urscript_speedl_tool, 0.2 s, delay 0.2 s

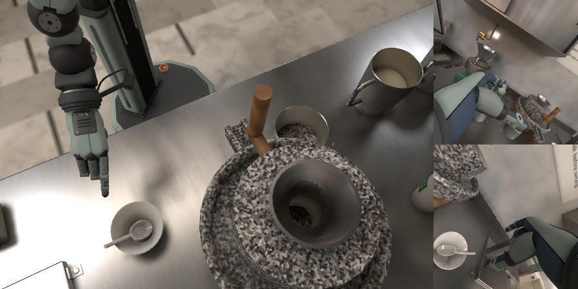R -203 538 196, -6 89 -45, 33 -41 -85, 48, tips 13 -2 105, 13 80 105, 6 37 62, -8 33 55. L 280 351 738, -48 12 -87, -88 0 48, 81, tips 13 10 103, 18 -89 104, 3 -89 105, -11 -90 102. Camera 768, -1 91 42, 100 1 0

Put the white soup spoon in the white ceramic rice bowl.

halt
